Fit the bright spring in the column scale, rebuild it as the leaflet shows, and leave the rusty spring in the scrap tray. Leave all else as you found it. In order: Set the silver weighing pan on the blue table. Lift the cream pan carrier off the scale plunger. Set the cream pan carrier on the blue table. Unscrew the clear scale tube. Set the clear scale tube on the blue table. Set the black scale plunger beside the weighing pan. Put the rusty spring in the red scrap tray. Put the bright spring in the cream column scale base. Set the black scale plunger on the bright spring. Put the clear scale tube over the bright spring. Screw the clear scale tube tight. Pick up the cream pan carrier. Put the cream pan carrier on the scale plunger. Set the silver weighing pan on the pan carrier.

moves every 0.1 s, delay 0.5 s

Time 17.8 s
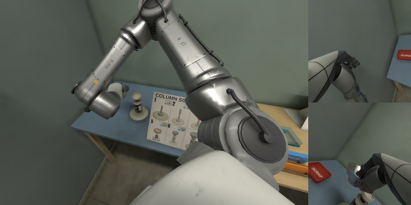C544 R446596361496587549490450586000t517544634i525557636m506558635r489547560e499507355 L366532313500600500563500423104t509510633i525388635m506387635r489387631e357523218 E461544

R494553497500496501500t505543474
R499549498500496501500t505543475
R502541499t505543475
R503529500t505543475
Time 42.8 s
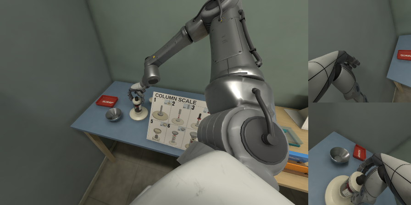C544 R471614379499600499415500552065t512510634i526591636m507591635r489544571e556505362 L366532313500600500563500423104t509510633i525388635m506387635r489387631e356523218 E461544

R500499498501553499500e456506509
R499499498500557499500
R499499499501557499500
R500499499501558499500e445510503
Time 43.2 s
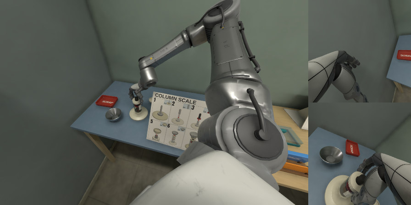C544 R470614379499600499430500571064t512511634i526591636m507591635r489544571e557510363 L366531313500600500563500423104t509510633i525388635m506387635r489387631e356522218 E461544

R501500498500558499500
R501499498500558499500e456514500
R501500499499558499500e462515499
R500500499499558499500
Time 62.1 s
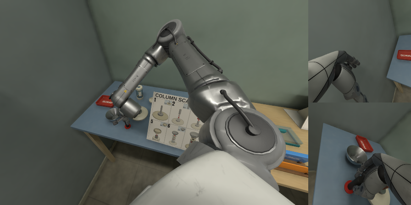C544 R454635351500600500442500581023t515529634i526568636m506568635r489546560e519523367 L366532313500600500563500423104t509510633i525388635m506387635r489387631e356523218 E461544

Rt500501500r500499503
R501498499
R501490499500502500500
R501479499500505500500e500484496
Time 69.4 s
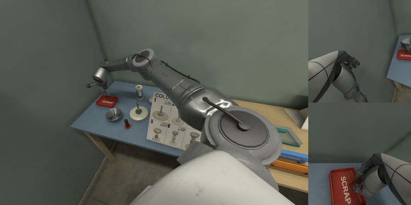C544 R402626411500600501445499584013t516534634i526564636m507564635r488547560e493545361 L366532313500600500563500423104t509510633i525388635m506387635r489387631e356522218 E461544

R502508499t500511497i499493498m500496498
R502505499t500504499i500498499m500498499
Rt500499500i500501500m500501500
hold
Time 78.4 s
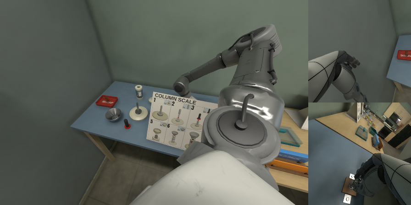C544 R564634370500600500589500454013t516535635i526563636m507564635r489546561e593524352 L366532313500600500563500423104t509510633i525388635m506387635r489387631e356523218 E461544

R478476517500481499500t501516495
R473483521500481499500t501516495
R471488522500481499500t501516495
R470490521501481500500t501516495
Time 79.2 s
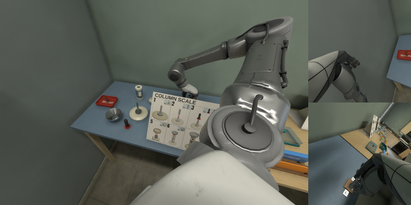C544 R553614379500600500600500492013t516535635i526563637m507564635r489546560e592519351 L366532313500600500563500423104t509510633i525388635m506387635r489387631e356523218 E461544

R465491513500481500500t500516495
R464490511500481500500t500516495
R464490508501481501500t500516495
R464490505501481501500t500516495
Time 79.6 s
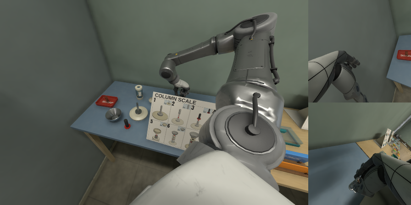C544 R540610388500600500598500518013t516535635i526563637m507564635r489546560e583517356 L366532313500600500563500423104t509510633i525388635m506387635r489387631e356523218 E461544

R464490502501481500500t500516495
R464490500501481500500t500516495
R463490498500482501500t500516495
R463490496500482501500t500516495e478493504
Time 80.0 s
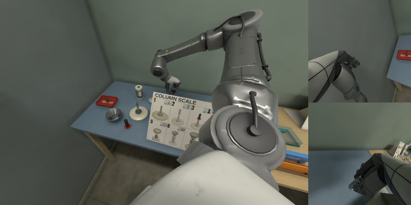C544 R525607393500600500590500544013t516535635i526563637m507564635r489546560e574515360 L366532313500600500563500423104t509510633i525388635m506387635r489387631e356523218 E461544

R464490493500481500500t500516495e477492503
R464490491500481500500t500516495
R465491489500481500500t500516495
R465491488501481501500t500516495
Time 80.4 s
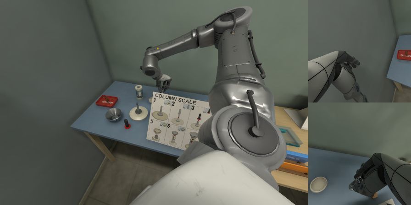C544 R510603394500600500575500566013t516535635i526563637m507564635r489546560e566513362 L366532313500600500563500423104t509510633i525388635m506387635r489387631e356523218 E461544

R466491485500481501500t500516495
R467491483500482501500t500516495
R466493483500482500500t500516495
R467495482500481500500t500516495e479495501
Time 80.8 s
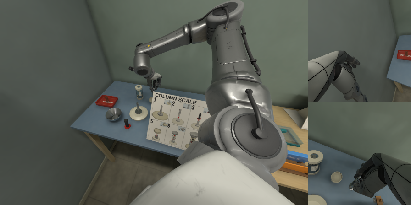C544 R495599391501600500554500584013t516535635i526563637m507564635r489546560e558510363 L366531313500600500563500423104t509510633i525388635m506387635r489387631e356522218 E461544

R471503483500481501500t500516495
R477514486500482501500t500516495
R486522491500485501500t500516495
R494521495500488501500t500516495
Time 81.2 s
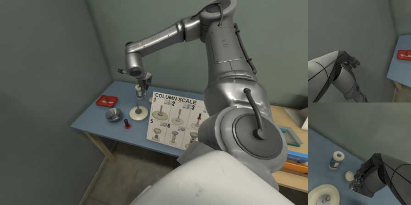C544 R481596385500600500530499595013t516535635i526563637m507564635r489546560e551508364 L366531313500600500563500423104t509510633i525388635m506387635r489387631e356522218 E461544

R500514498500492501500t500516495
R502506499t499516495
Rt499516495
Rt499516495
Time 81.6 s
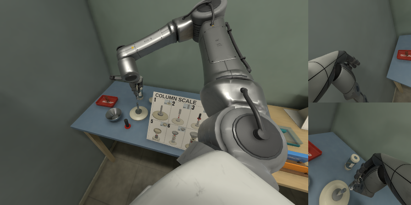C544 R470601380500600500505500600013t516535635i526563637m507564635r489546560e545509365 L366532313500600500563500423104t509510633i525388635m506387635r489387631e356522218 E461544

Rt499516495
R500502499t499516495i498489496
R500507499t499516495
R500512499t499516495
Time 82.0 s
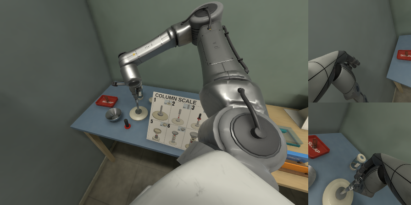C544 R470605380500600500498500600013t516535635i526563637m507564635r489546560e546511365 L366532313500600500563500423104t509510633i525388635m506387635r489387631e356522218 E461544

R500516499t499516495
R501520499t499516495
R502527499t499516495
R502532499t499516495
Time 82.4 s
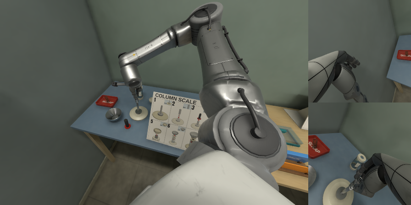C544 R470606380500600500498500600013t516534635i526563636m507564635r489546560e545512366 L366532313500600500563500423104t509510633i525388635m506387635r489387631e356522218 E461544

R502533499t499516495e484517505
R502528499t499516496i498491497e486515504
R501520499t499516496m500495498
R501512498t500508498i499495499m500497499
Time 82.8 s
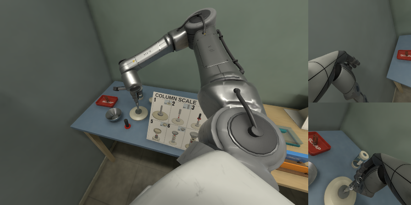C544 R470615380500600500498500600013t516534635i526563636m507564635r489546560e542517368 L366532313500600500563500423104t509510633i525388635m506387635r489387631e356522218 E461544

R501505498t500500499i499500500m499500500
Ri500500499m500501500
Rt500500499i500501500
Rt500499500i500501500m500501500
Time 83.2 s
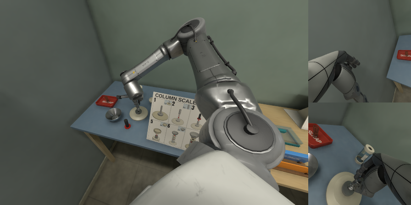C544 R470627379500600500498500600013t516534635i527563636m507564635r489546560e538523369 L366532313500600500563500423104t509510633i525388635m506387635r489387631e356523218 E461544

Ri500501500m500501500
Rt499496500i500505499m500505499r500500501
Rt499494500i499510499m500508500r500498505
Rt499492499i499512499m500510500r500499506
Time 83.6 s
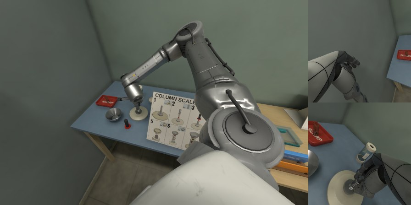C544 R470629379500600500498500600016t516532634i527564636m507565635r489546560e537524370 L366532313500600500563500423104t509510633i525388635m506387635r489387631e356523218 E461544

R501499500t499494500m500508501r500499506
Rt500498500i500504500m500504500r500499506
hold
R501499499r500499503
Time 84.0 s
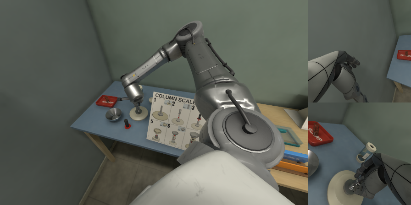C544 R470629379500600500498500600026t515528634i526570636m507570635r489545562e537524369 L366532313500600500563500423104t509510633i525388635m506387635r489387631e356523218 E461544

hold
R501497499
R501488499500498499500
R500477499500495499500
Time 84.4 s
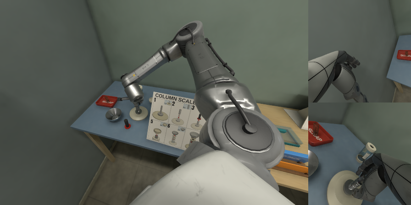C544 R471629379500600500498500600038t514523634i526578635m507577635r489544571e537524369 L366532313500600500563500423104t509510633i525388635m506387635r489387631e356523218 E461544

R499465497500490500500
R498461493500486500500
R491473481500483500500
R482491468500482500500
R477507461499482500500
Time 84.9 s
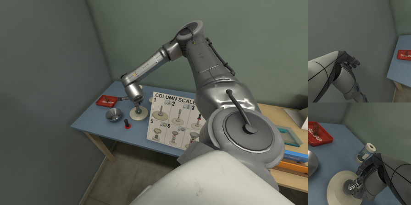C544 R471626379500600500497500600038t514524634i526578635m507577635r489543571e540521369 L366532313500600500563500423104t509510633i525388635m506387635r489387631e356523218 E461544

R476515460499482500500e470507502
R478518461500482500500
R480517463500483500500
R485513470499487500500
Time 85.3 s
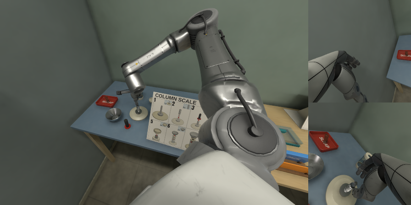C544 R468614375500600501476499597038t514524634i526578635m507577635r489543571e543515367 L366532313500600500563500423104t509510633i525388635m506387635r489387631e355523218 E461544

R490509479499491501500
R495505488500495501500
hold
hold
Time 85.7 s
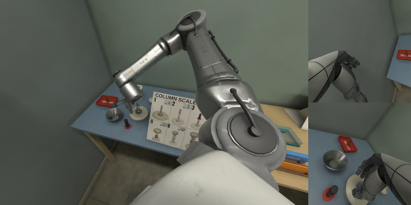C544 R458620359501600501452500588038t514524634i526578635m507578635r489543571e532518368 L366532313500600500563500423104t509510633i525388635m506387635r489387631e356522218 E461544

hold
R501510500
R501521499t500502500i500499500m500498500
R501526499t501505500i500495500m500495500
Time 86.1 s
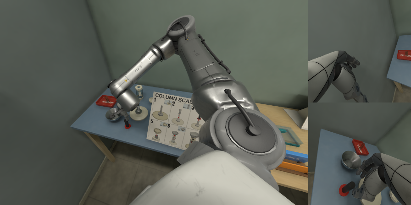C544 R454623351500600500442500582038t514524634i526578635m507577635r489543571e527520368 L366532313500600500563500423104t509510633i525388635m506387635r489387631e356522218 E461544

R501523499t501505500
R501514499t501505500i500495500m500495500
Rt501504500i500495500m500495500
Rt501504500i500495500m500495500
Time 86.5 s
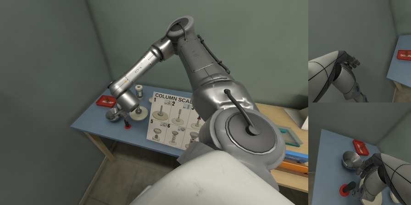C544 R454626352500600500442500582038t514524634i526578635m507577635r489543571e526523369 L366532313500600500563500423104t509510633i525388635m506387635r489387631e356523218 E461544

Rt501504500i500495500m500495500
Rt501504500i500495500m500495500
R501499500499500500500t500499500i500495500m500495500
Rt500503499i499498499m500499499
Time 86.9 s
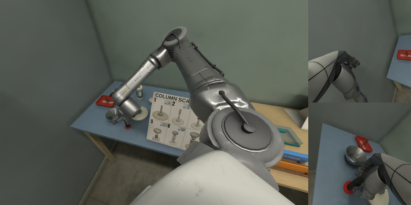C544 R454634351500600500443500582026t515530634i526572635m507571635r489543571e524529369 L366532313500600500563500423104t509510633i525388635m506387635r489387631e356522218 E461544

Rt501511497i499497498m500497498r500501498
Rt502518495i499495498m500495497r500500497
Rt502518495i499492498m500493497r500500497
Rt501516495r500500497
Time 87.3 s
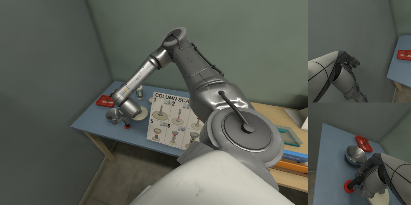C544 R454634351500600500442500582017t516532635i526567636m507566636r489543571e524528369 L366532313500600500563500423104t509510633i525388635m506387635r489387631e356523218 E461544

Rt501513496r500500497
R501497499t501510497i499493498m499495498r500500497
R502487500500501500500t501510497r500501497
R503475504500502500500t501511497i499494498r500501497e508480497
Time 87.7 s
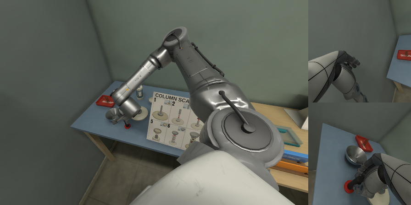C544 R454634351500600499442501582015t516535634i526567635m507565635r489544569e525528369 L366532313500600500563500423104t509510633i525388635m506387635r489387631e356523218 E461544

R508463513501503500500t501511497r500501497e520471496
R514457522500504500500t501511497e532467494
R518455529500505500500t501512497r500501498
R520456533500506500500t501514496i498493498m500494498
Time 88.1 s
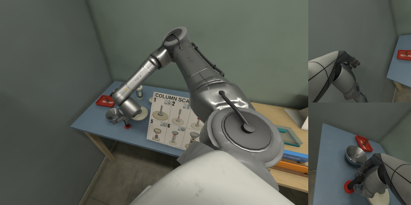C544 R454633351500600499443501582015t516534634i526566636m507565635r489544565e525527369 L366532313500600500563500423104t509510633i525388635m506387635r489387631e356523218 E461544

R521457534500506500500t501515495i498492497m500493497r500502499
R521459534500505500500t501516495i498491497
R521467534500505500500t501516495
R519478533500505500500t501515495m500493497
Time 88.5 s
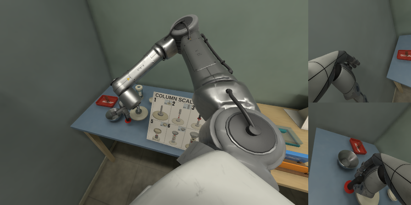C544 R458618358500600500447500585015t516534634i526566635m506565635r489545562e537514367 L366532313500600500563500423104t509510633i525388635m506387635r489387631e356522218 E461544

R513498521500504500500t501515495
R506514509500503500500t501515495e495505503
R501514502t501516495
R500505499t500516495
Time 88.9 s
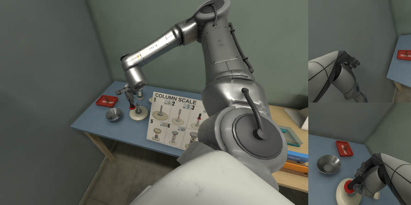C544 R466601372500600500453500588015t516535634i526566635m506565635r489547560e555507362 L366532313500600500563500423104t509510633i525388635m506387635r489387631e356523218 E461544

Rt500515495
Rt500515495
Rt500515495
Rt500516495
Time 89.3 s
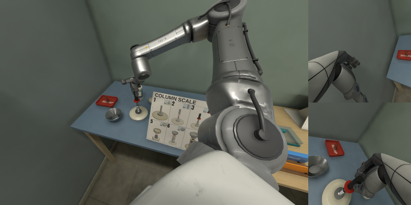C544 R470602380500600499458501591015t516535634i526566635m507565635r489547560e557508362 L366532313500600500563500423104t509510633i525388635m506387635r489387631e356522218 E461544

R500503499t500516495
R500508498t500515495
R500512497t500515495
R500513498t500515495
